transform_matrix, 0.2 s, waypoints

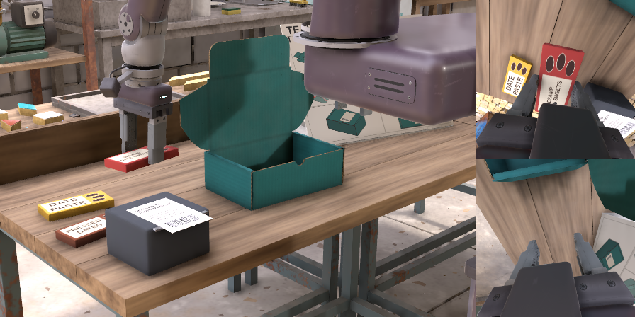R 447 -223 127, 0 0 -100, 100 4 0, 60. L 469 264 116, 6 3 -100, -97 -24 -6, 56. Base. Camera -593 832 493, 77 -56 -31, -59 -81 0
right matrix: -0.039 0.999 0.003 0.447 0.999 0.039 -0.004 -0.223 -0.004 0.003 -1.000 0.127; gripper: 0.060
left matrix: 0.245 -0.968 0.057 0.469 -0.969 -0.244 0.026 0.264 -0.012 -0.061 -0.998 0.116; gripper: 0.056
base: 0.000 0.000 0.000

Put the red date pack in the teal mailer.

left matrix: 0.184 -0.982 0.038 0.442 -0.983 -0.184 0.013 0.209 -0.006 -0.040 -0.999 0.115; gripper: 0.051
